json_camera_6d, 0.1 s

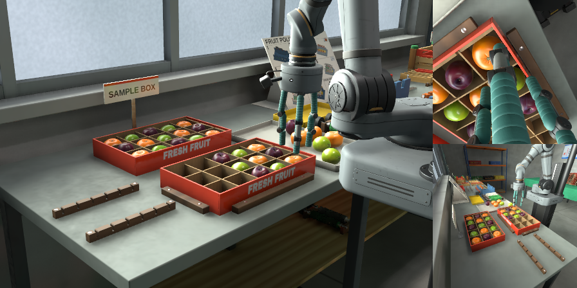R 200 -2 1249, -2 95 32, 81 21 -55, 61. Base. Camera 497, 1 -95 -33
{"arm": {"position": [0.200, -0.002, 1.249], "rotation": [0.590, -0.245, 0.769, 0.807, 0.206, -0.553], "gripper": 0.061}, "base": [0.000, 0.000, 0.000]}

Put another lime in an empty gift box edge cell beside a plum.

{"arm": {"position": [0.243, -0.013, 1.283], "rotation": [0.554, -0.258, 0.791, 0.832, 0.188, -0.522], "gripper": 0.061}, "base": [0.000, 0.000, 0.000]}
